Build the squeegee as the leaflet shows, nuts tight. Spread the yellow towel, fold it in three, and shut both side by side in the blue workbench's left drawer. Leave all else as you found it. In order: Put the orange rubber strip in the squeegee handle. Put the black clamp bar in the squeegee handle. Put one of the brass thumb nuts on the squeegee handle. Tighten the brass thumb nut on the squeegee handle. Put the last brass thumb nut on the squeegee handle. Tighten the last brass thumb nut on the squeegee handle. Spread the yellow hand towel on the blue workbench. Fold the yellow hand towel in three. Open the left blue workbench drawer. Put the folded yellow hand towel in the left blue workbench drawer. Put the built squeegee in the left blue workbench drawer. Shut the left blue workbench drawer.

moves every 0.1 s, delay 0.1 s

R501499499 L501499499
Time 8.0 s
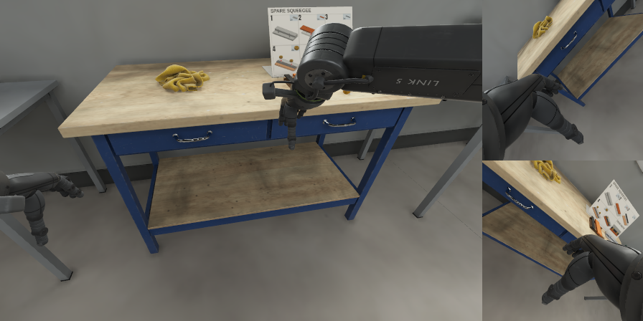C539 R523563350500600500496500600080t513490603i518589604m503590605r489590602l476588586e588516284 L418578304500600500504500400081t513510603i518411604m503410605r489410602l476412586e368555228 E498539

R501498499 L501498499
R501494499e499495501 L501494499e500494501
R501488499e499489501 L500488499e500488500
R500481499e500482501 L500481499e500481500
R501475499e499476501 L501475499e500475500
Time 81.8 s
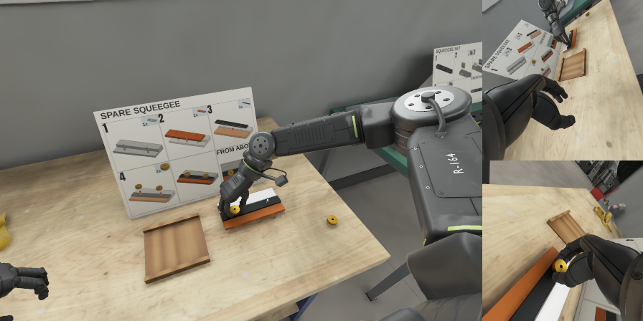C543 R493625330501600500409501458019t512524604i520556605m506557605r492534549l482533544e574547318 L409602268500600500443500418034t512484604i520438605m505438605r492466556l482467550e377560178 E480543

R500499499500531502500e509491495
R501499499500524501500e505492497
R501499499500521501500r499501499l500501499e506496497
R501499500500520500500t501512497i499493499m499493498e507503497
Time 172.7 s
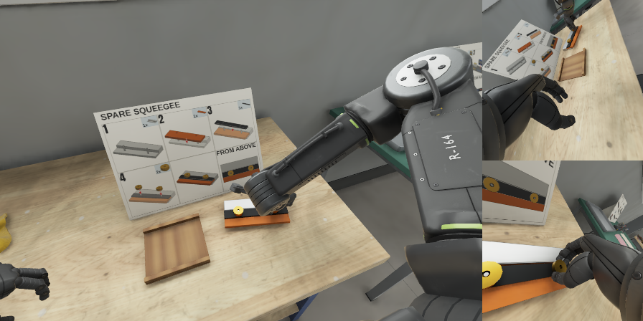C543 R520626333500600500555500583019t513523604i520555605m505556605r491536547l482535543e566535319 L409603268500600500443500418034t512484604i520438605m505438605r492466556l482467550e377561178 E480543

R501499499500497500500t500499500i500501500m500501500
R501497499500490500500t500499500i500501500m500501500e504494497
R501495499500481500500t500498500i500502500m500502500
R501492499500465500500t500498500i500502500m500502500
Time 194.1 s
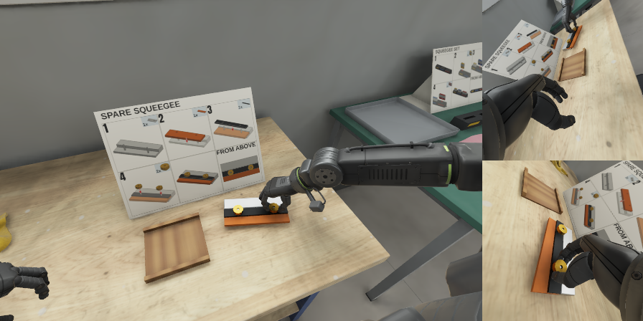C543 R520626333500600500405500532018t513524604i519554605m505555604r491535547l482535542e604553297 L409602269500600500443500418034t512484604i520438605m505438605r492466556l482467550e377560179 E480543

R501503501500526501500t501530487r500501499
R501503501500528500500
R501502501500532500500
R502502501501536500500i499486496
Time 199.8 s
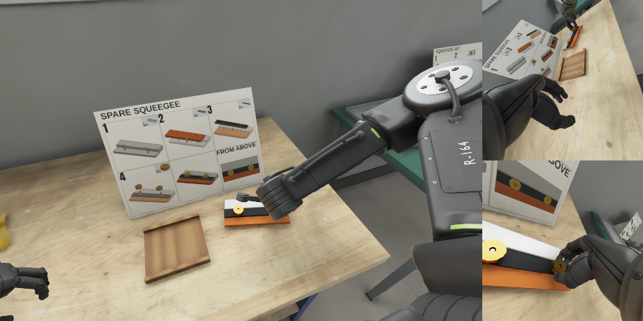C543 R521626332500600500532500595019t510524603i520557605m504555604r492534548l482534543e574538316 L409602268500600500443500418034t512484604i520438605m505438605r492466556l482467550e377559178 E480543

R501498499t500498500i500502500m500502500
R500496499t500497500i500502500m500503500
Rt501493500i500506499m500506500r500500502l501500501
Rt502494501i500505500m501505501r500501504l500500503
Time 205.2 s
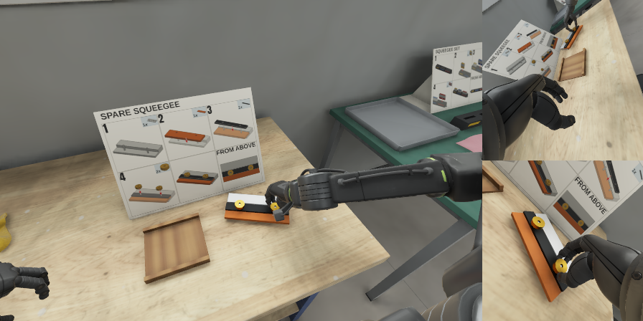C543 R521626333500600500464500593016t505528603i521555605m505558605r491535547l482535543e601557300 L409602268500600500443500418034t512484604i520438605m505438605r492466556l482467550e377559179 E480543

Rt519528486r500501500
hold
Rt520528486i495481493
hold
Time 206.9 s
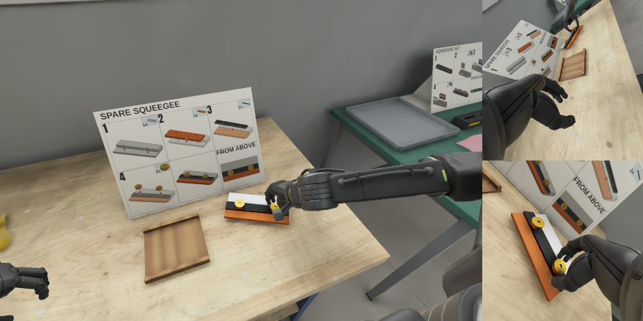C543 R521625332500600500460500592036t511515604i521563605m505566605r492535551l482534547e602557299 L409602268500600500443500418034t512484604i520438605m505438605r492466556l482467550e377559178 E480543

R500492499t501497501i500503500m500501500l501499502
R500479499t501497500r500500502
R502468499499495500500i500502500l500500501
R505463498497486499500l500500501
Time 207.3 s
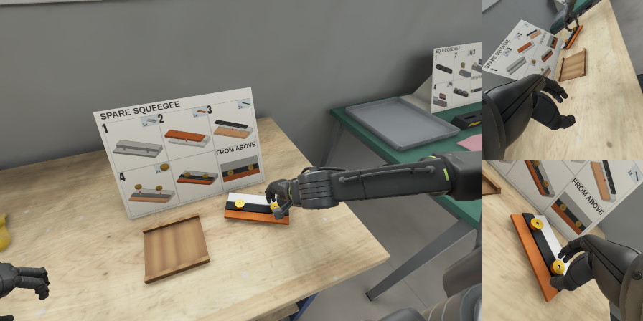C543 R521623332500600500460500592038t512514605i520565605m505564605r492535554l482532549e602556298 L409602268500600500443500418034t512484604i520438605m505438605r492466556l482467550e377559178 E480543

R509466497497477499500r500499501
R512472496497469500500
R514478496499465501500
R514482496501464502500
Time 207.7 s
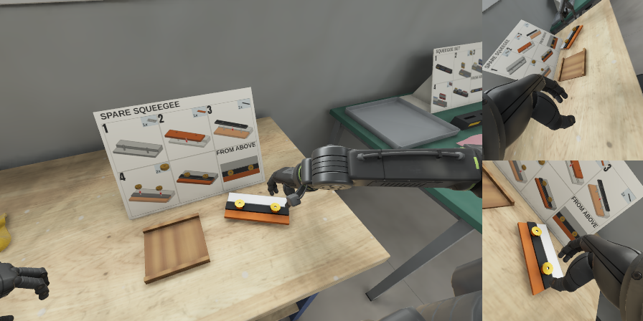C543 R523612332502600497442503581040t512513604i520565605m505565605r492534555l482532550e608553292 L409602268500600500443500418034t512484604i520438605m505438605r492466556l482467550e377559178 E480543

R514483495502465503500
R515482494503468502500
R514484494502476502500
R509490496501485501500
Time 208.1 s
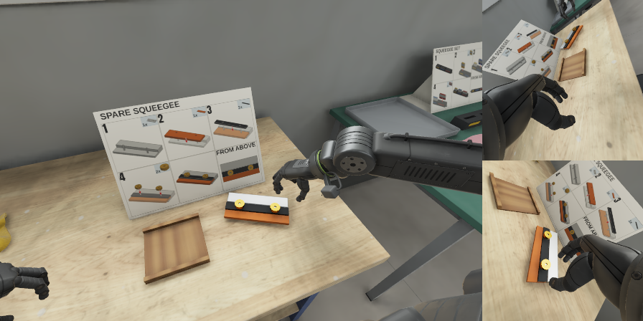C543 R528607330501600499415501553040t512513604i520565605m505565605r492533556l482532550e613554284 L409602268500600500443500418034t512484604i520438605m505438605r492466556l482467550e377559178 E480543

hold
hold
hold
hold
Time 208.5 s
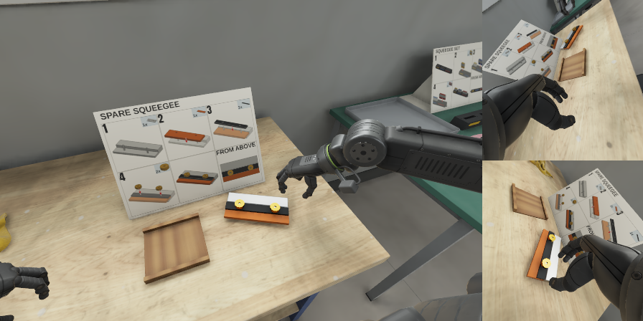C543 R530604330500600500409500541040t512513604i520565605m505565605r492533556l482532550e614554281 L409602268500600500443500418034t512484604i520438605m505438605r492466556l482467550e377559179 E480543

hold
B500503500
B500509500
B500516500
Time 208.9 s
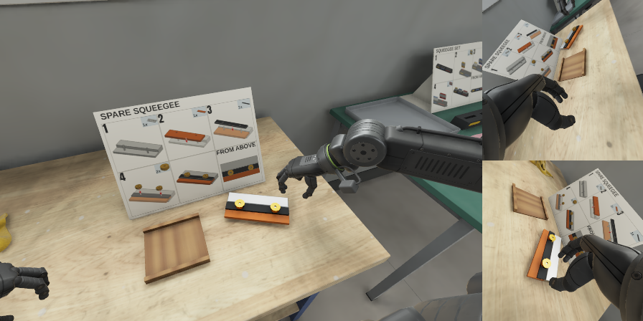C543 R530604329500600500409500541040t512513604i520565605m505565605r492533556l482532550e614554281 L409602268500600500443500418034t512484604i520438605m505438605r492466556l482467550e376559178 E480543

B500522500
B499528500
B499534500
B500540500
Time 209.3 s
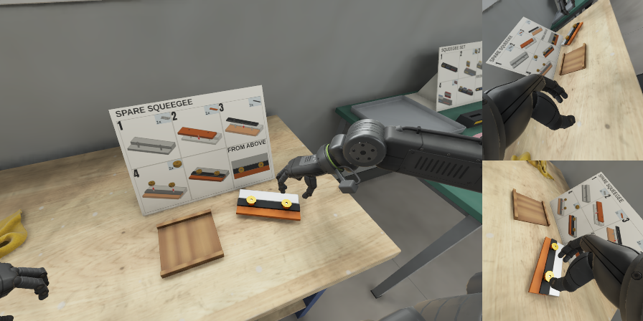C543 R530604329500600500409500541040t512513604i520565605m505565605r492533556l482532550e615554282 L409602268500600500443500418034t512484604i520438605m505438605r492466556l482467550e378559179 E480543

B500545500
B499550499
B499554499
B499558500
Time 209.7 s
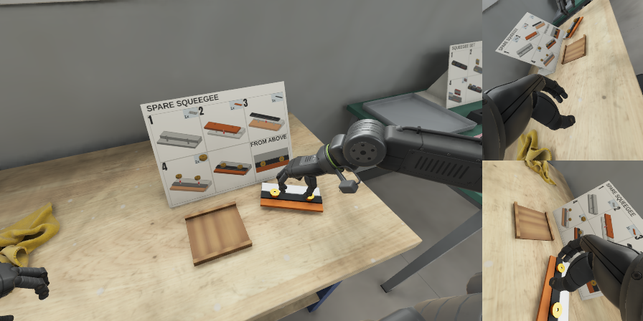C543 R530604329500600500409500541040t512513604i520565605m505565605r492533556l482532550e616554282 L409602268500600500443500418034t512484604i520438605m505438605r492466556l482467550e379559179 E480543

B499562500
B499565500
B500567499
B500569499
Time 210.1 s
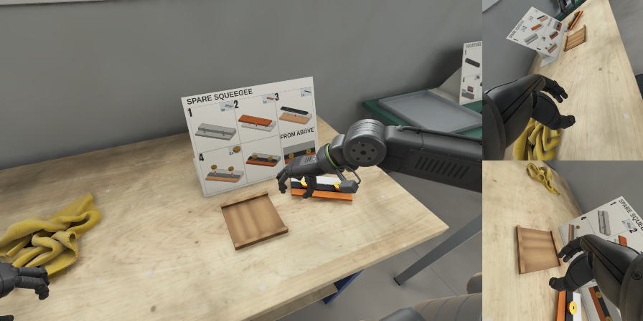C543 R530604329500600500409500541040t512513604i520565605m505565605r492533556l482532550e617554283 L409602268500600500443500418034t512484604i520438605m505438605r492466556l482467550e380559180 E480543

R500499499 B499570500
B499571500
B499571500
B499571500
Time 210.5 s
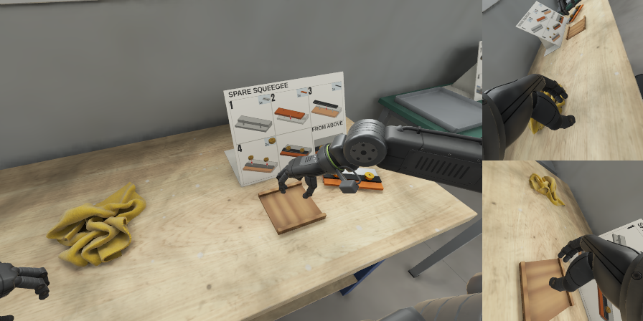C543 R530604329500600500409500541040t512513604i520565605m505565605r492533556l482532550e618554283 L409602268500600500443500418034t512484604i520438605m505438605r492466556l482467550e380559180 E480543

B499569500
B499567499
B499565499
B499563500
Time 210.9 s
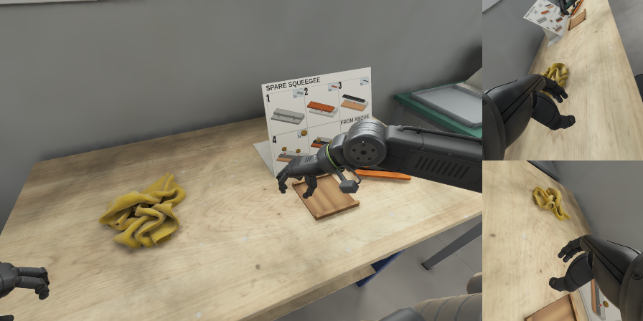C543 R530604329500600500409500541040t512513604i520565605m505565605r492533556l482532550e618554283 L409602268500600500443500418034t512484604i520438605m505438605r492466556l482467550e380559180 E480543

B499559500
B500555500
B500550499
B499545499
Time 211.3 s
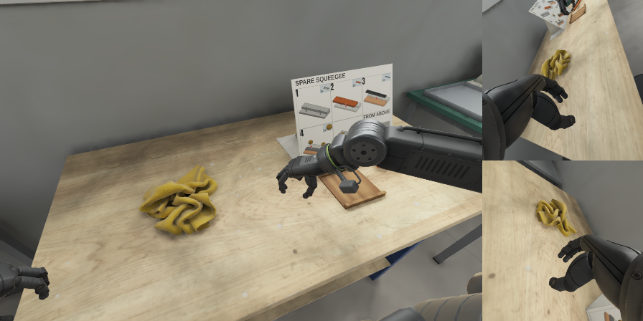C543 R530604330500600500409500541040t512513604i520565605m505565605r492533556l482532550e617554283 L409602269500600500443500418034t512484604i520438605m505438605r492466556l482467550e380559180 E480543

B499540500
B500535500
B500529500
B500523500
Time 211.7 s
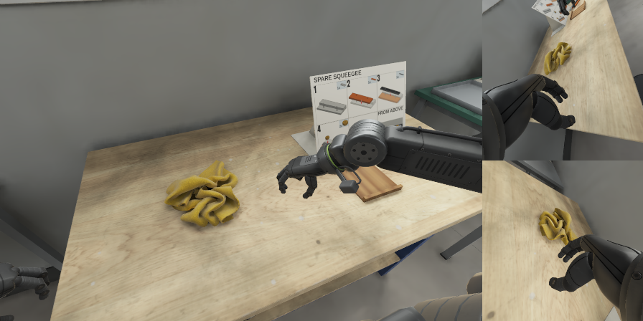C543 R530604330500600500409500541040t512513604i520565605m505565605r492533556l482532550e616554282 L409602268500600500443500418034t512484604i520438605m505438605r492466556l482467550e379559179 E480543

B500517500
B500510500
hold
hold
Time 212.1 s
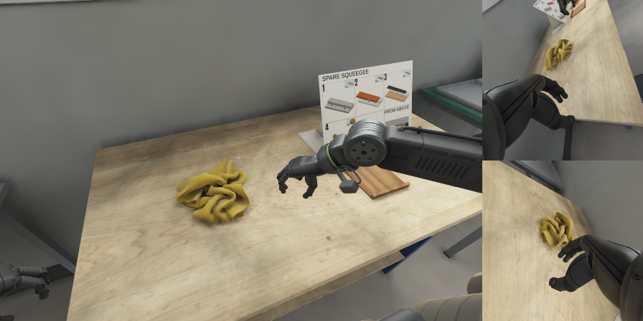C543 R531604330500600500409500541040t512513604i520565605m505565605r492533556l482532550e615554281 L410602268500600500443500418034t512484604i520438605m505438605r492466556l482467550e378559179 E480543

hold
hold
hold
hold
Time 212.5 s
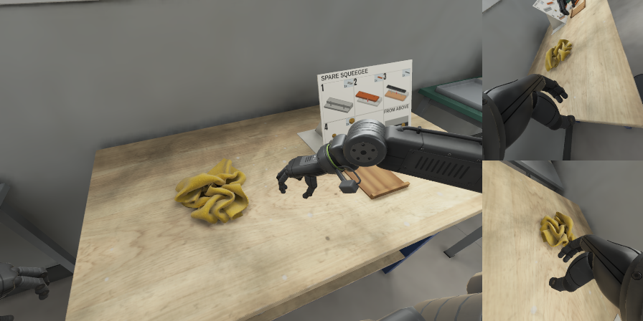C543 R530604329500600500409500541040t512513604i520565605m505565605r492533556l482532550e614554281 L409602268500600500443500418034t512484604i520438605m505438605r492466556l482467550e377559178 E480543

E511502
E534505
E561509
E576510
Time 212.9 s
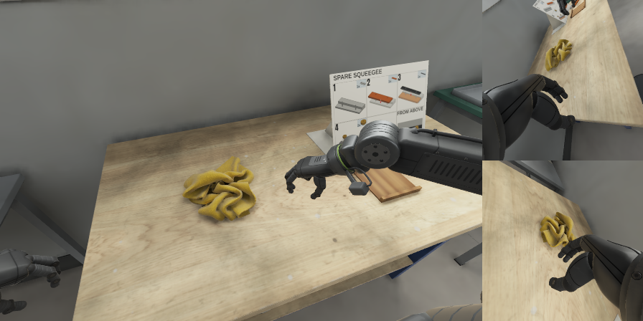C544 R538604327500600500412500548040t512513604i520565605m505565605r492533556l482532550e618553273 L413602275500600500437500422034t512484604i520438605m505438605r492466556l482467550e374559188 E484544

E568509
hold
hold
hold
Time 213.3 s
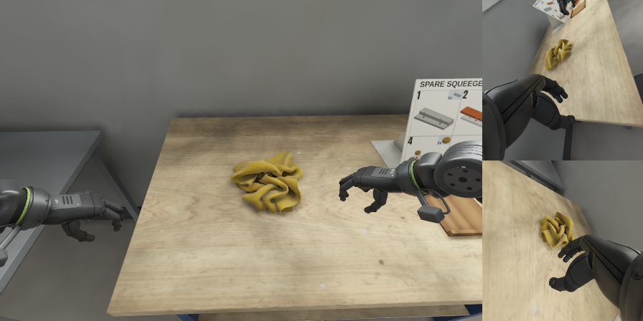C546 R562603314500600500427500568040t512513604i520565605m505565605r492533556l482532550e627552241 L428601295500600500420500440034t512484604i520438605m505438605r492466556l482467550e369558220 E499546

hold
hold
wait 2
R496502513500501500500
R492505529500502501500
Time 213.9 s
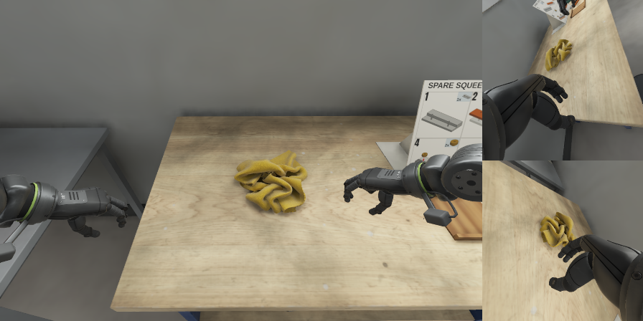C546 R564603313500600500428500570040t512513604i520565605m505565605r492533556l482532550e627552238 L430601297500600500418500442034t512484604i520438605m505438605r492466556l482467550e369558223 E500546

R486508548500504501500
R481511560500506501500
R478512567501507500500
R475512569501509500500e472496565
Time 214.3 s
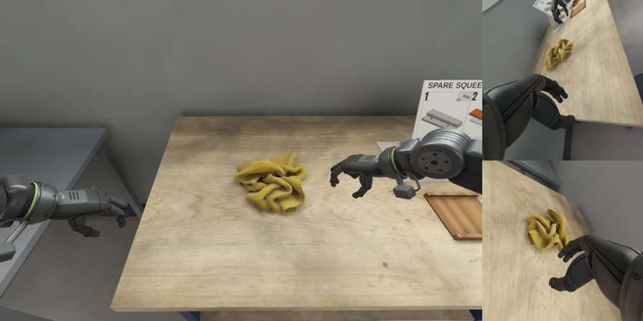C546 R560606328499600499432500573040t512513604i520565605m505565605r492533556l482532550e624551252 L430601297500600500418500442034t512484604i520438605m505438605r492466556l482467550e369558223 E500546

R474511569502510500500e466497564
R473512569502512500500e461500562
R473512569502513500500e457503558
R472513569502513500500e452506555
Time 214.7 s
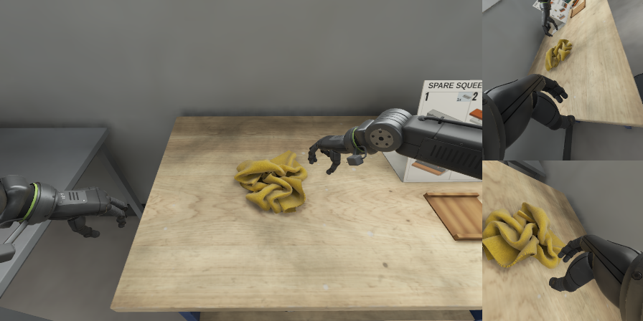C546 R552610351498600499440500580040t512513604i520565605m505565605r492533556l482532550e614550273 L430601296500600500418500442034t512484604i520438605m505438605r492466556l482467550e369558223 E500546

R472513569503513500500e446508551
R473513568503512499500e442511548
R476512560503510499500e444512540
R480510549503508499500
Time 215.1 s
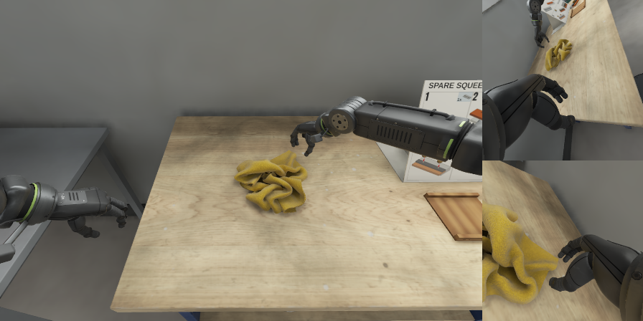C546 R543615373499600500452500588040t512513604i520565605m505565605r492533556l482532550e597552290 L430601296500600500418500442034t512484604i520438605m505438605r492466556l482467550e369558223 E500546

R488506532
R494503516
hold
hold
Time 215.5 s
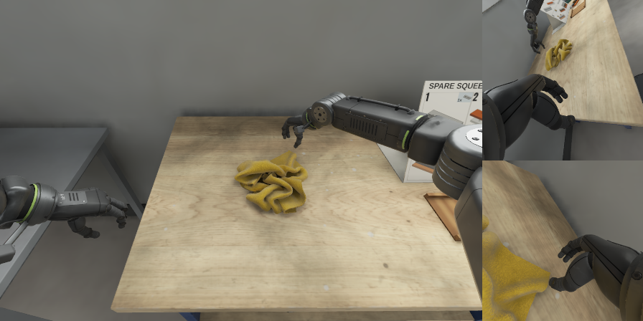C546 R539617383499600501456499590040t512513604i520565605m505565605r492533556l482532550e585556298 L430601296500600500418500442034t512484604i520438605m505438605r492466556l482467550e369558222 E500546

hold
hold
R501508492
R502516485
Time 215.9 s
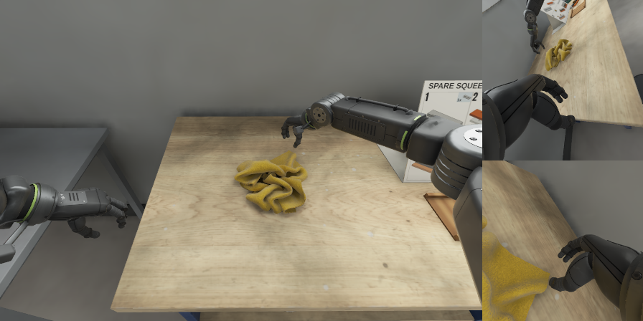C546 R538617384499600502457498590040t512513604i520565605m505565605r492533556l482532550e584556298 L430601296500600500418500442034t512484604i520438605m505438605r492466556l482467550e369558223 E500546

R503523480
R502524480
R502522485
R501519490
